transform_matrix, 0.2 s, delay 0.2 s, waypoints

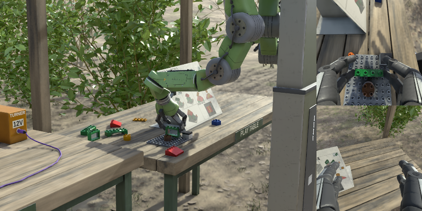R 354 -618 339, 77 -26 -58, -31 -95 1, 126, tips 18 -74 147, 18 74 147, -18 74 147, -18 -74 147. L 396 22 60, 0 -57 -82, -100 0 0, 57, tips 18 36 147, 18 -36 146, -18 -38 147, -18 38 147. Base. Camera -629 1782 585, 52 -83 -21, -85 -53 0
right matrix: 0.553 -0.309 0.774 0.354 -0.168 -0.951 -0.260 -0.618 0.816 0.014 -0.577 0.339; gripper: 0.126; thumb: 0.018 -0.074 0.147; index: 0.018 0.074 0.147; middle: -0.018 0.074 0.147; ring: -0.018 -0.074 0.147
left matrix: -0.003 -1.000 -0.002 0.396 -0.824 0.004 -0.567 0.022 0.567 0.000 -0.824 0.060; gripper: 0.057; thumb: 0.018 0.036 0.147; index: 0.018 -0.036 0.146; middle: -0.018 -0.038 0.147; ring: -0.018 0.038 0.147
base: 0.000 0.000 0.000

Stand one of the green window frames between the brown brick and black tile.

right matrix: 0.560 -0.297 0.774 0.354 -0.160 -0.955 -0.251 -0.618 0.813 0.016 -0.582 0.339
left matrix: -0.008 -1.000 -0.008 0.395 -0.824 0.011 -0.566 0.023 0.566 0.002 -0.824 0.057; thumb: 0.018 0.037 0.147; index: 0.018 -0.037 0.147; middle: -0.018 -0.030 0.146; ring: -0.018 0.030 0.146
